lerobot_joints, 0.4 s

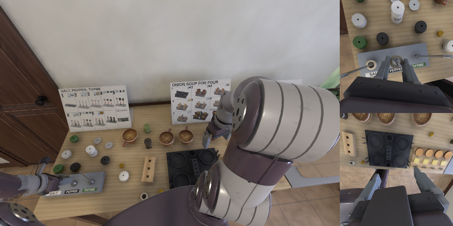R joints 38 -12 15 132 -1 44 -38, 240 -332 1174, 0 -1 -100, 0 -100 1, 94. L joints 37 31 34 98 70 26 40, 420 345 975, 34 -25 -90, -60 -80 -1, 35. Torso joints 830. Base. Head -22 48. Camera 14 -29 1705, 62 -26 -74, -38 -92 0
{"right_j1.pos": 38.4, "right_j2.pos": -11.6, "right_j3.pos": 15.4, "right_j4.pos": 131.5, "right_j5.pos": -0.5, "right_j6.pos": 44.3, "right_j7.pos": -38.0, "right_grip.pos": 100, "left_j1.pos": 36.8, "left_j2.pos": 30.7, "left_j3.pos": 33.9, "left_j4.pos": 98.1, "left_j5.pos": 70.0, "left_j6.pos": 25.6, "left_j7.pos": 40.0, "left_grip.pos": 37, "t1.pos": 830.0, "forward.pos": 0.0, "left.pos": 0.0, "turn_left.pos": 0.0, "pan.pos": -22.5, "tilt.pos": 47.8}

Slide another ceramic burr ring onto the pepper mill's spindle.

{"right_j1.pos": 38.4, "right_j2.pos": -11.6, "right_j3.pos": 15.4, "right_j4.pos": 131.5, "right_j5.pos": -0.6, "right_j6.pos": 44.3, "right_j7.pos": -38.0, "right_grip.pos": 100, "left_j1.pos": 36.9, "left_j2.pos": 36.1, "left_j3.pos": 41.4, "left_j4.pos": 89.3, "left_j5.pos": 79.1, "left_j6.pos": 24.3, "left_j7.pos": 30.0, "left_grip.pos": 24, "t1.pos": 830.0, "forward.pos": 0.1, "left.pos": 0.1, "turn_left.pos": 0.0, "pan.pos": -22.5, "tilt.pos": 47.8}
